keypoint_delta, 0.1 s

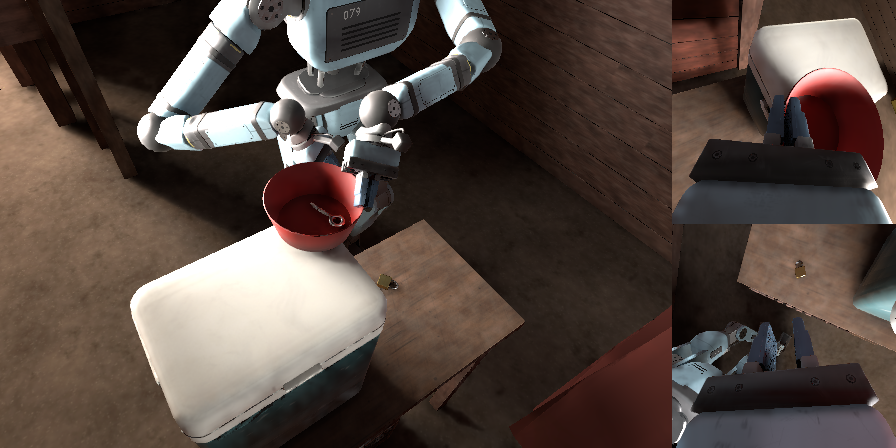R 17 709 737, 56 82 -11, -40 15 -90, 24. L 76 573 520, -16 55 -82, -97 -25 1, 5. Camera 1089, 3 78 63, 100 -4 0

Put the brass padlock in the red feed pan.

R524547503500499494500497493 L500500500505501500495499500
